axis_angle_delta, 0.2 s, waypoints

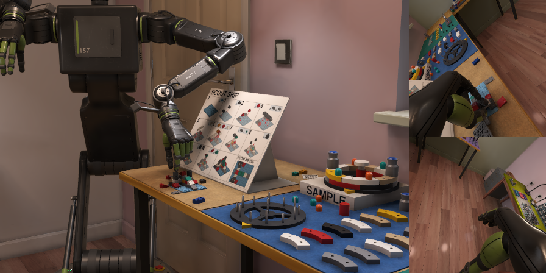R 493 -166 352, 0 0 -100, 100 0 0, 96, tips 15 -12 123, 21 106 124, 4 106 125, -13 107 122, -28 104 102. L 461 273 62, 2 -2 -100, -88 -47 0, 9, tips 15 -30 125, 16 -65 125, 7 -42 70, -10 -41 62, -22 -40 56. Base. Camera 1983 328 416, -98 2 -17, 3 100 -1

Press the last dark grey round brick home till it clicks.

right position: -0.1 0.0 0.0
left position: -0.3 -0.3 0.1; rotation: 0.85 0.53 0.01 1.7; gripper: 0.9; thumb: 0.0 0.0 0.0; index: 0.0 0.0 0.0; middle: 0.0 0.0 0.2; ring: 0.0 0.0 0.2; little: 0.0 0.0 0.2
base: 0.0 0.0 0.0
